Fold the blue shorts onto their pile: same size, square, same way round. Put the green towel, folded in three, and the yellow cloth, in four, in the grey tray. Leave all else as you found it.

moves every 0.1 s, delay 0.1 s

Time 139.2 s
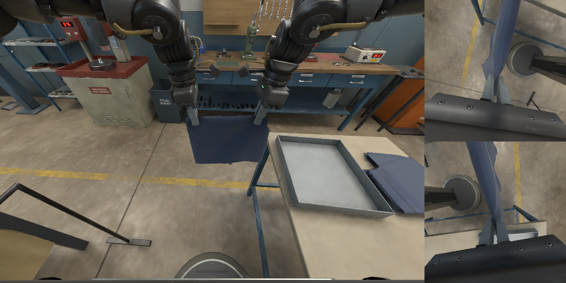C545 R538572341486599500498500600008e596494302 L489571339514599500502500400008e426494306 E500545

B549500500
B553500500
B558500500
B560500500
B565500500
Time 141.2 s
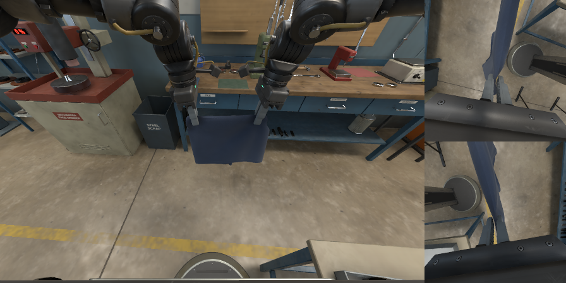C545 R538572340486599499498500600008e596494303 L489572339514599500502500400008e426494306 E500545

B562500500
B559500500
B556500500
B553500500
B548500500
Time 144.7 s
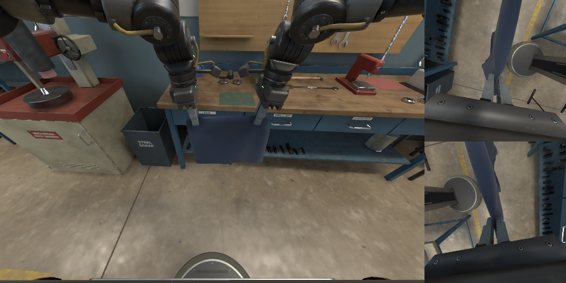C545 R538572340486599500498500600008e596494299 L489572339514599500502500400008e426494303 E500545

hold
B501500499
B503500494
B507500487
B512500480
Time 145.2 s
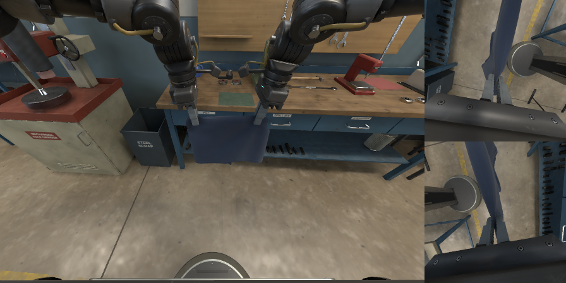C545 R538572340486599500498500600008e597494300 L489572339514599500502500400008e427494304 E500545

B516500473
B519499467
R502500501 L501500501 B523499460
B526499456
B530499450
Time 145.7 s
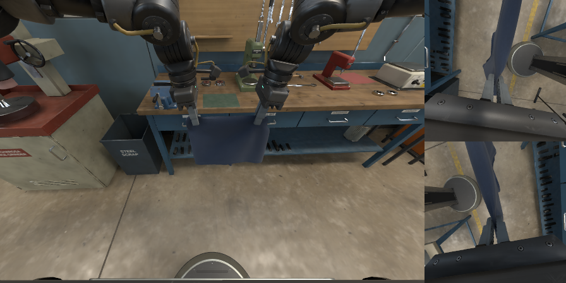C545 R538572340486599500498500600008e597494300 L489572339514599500503500400008e427494303 E500545

R501500500 L501500501 B532498444
R501500500 B536498438
B539498434
B540497432
R501499500500501500500 L500499499500501500500 B543497426
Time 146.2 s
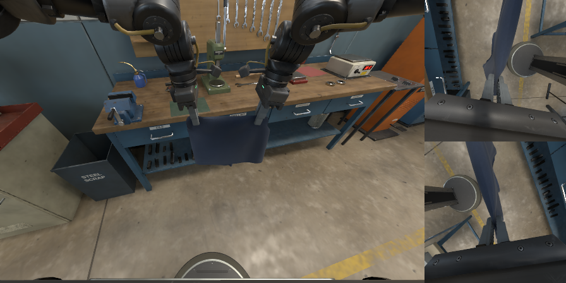C545 R538572340486599499498500600008e597494299 L489572339514599500503500400008e427494303 E500545

L501499499 B545497425
B547497422
R501500500 B547496418
B549496416
L502499499 B550496415
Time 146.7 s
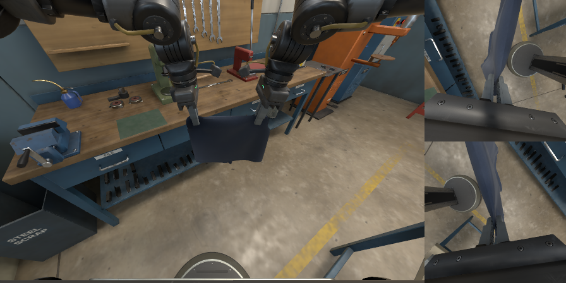C545 R538572340486599500499500600008e597494299 L489572339514599500502500400008e427494303 E500545

B550496416
B551495413
B551495413
B549496418
B549496419
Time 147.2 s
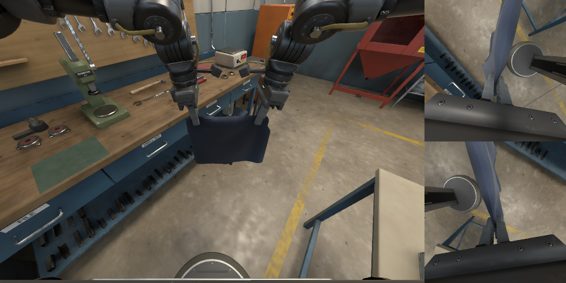C545 R538572340486599499499500600008e597494299 L489572339514599500502499400008e427494303 E500545

B548496419
B546496421
B544496425
B543496429
B541496433
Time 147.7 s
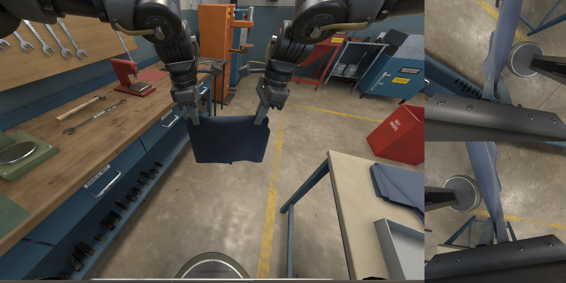C545 R538572340486599500499500600008e597494299 L489572339514599500502500400008e427494303 E500545

L499499499 B537497438
B535497442
B532497448
R500499499 B528498454
B525498460
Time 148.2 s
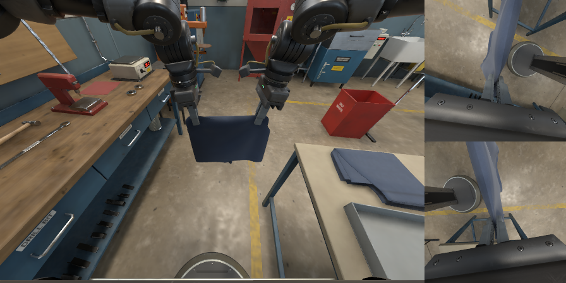C545 R538572340486599499499500600007e597494299 L489572339514599500502499400008e426494303 E500545

B522498465
L498499498 B518498472
R499499499 B514499480
B511499484
R498498499 L498498498 B507499489
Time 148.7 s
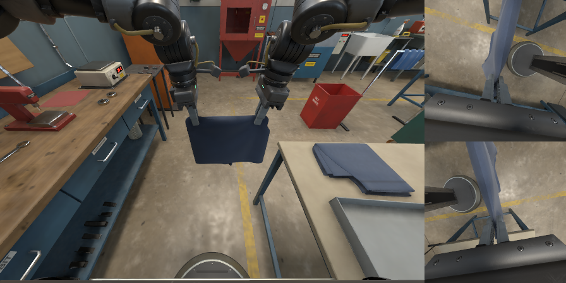C545 R538572340486599500499500600007e596494299 L489572339514599500502500400008e426494303 E500545

hold
B503499498
B508499498
L500500500500500500500 B515499498
B522499502
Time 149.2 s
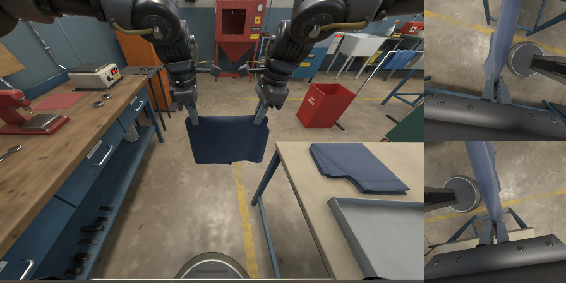C545 R538571341486599500499500600007e597494301 L489571339514599500502500400008e426494304 E500545

B529499506
B536500510
B542500511
B546500511
B551501510
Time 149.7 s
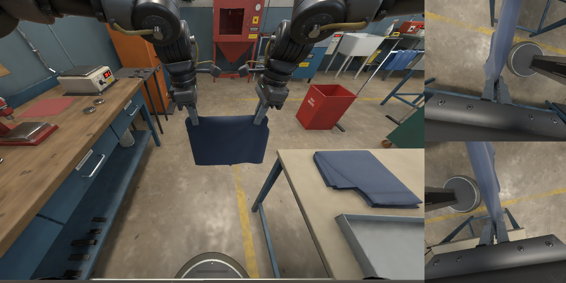C545 R538572341486599500499500600007e597494300 L489572339514599500502500400008e426494304 E500545

B556501510
B561502508
R500500500 B566502507
B568502506
B570502503
